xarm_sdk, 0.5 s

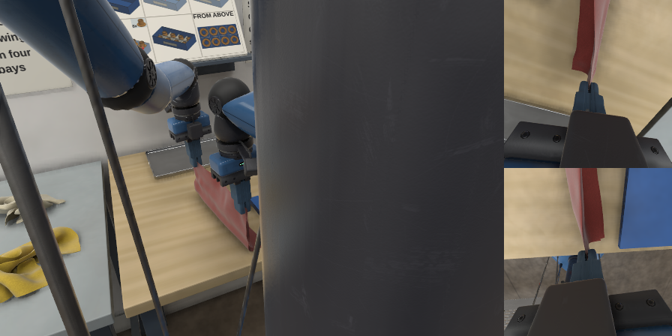R 350 -78 111, 0 -3 -100, 15 -99 3, 2. L 598 -43 112, 0 -3 -100, -14 99 -3, 2. Base. Camera -196 108 500, 82 -32 -47, -39 -92 -5
right.set_servo_cartesian([350.4, -78.2, 111.0, 178.2, 0.4, 8.4])
right.set_gripper_position(22)
left.set_servo_cartesian([598.3, -43.4, 112.1, -178.4, -0.2, -171.8])
left.set_gripper_position(22)
base.move(0.0, 0.0, 0.0)

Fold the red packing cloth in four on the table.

right.set_servo_cartesian([345.7, -46.4, 80.9, 175.6, 0.2, 8.4])
right.set_gripper_position(0)
left.set_servo_cartesian([593.7, -11.6, 80.7, -175.6, -0.1, -171.8])
left.set_gripper_position(0)
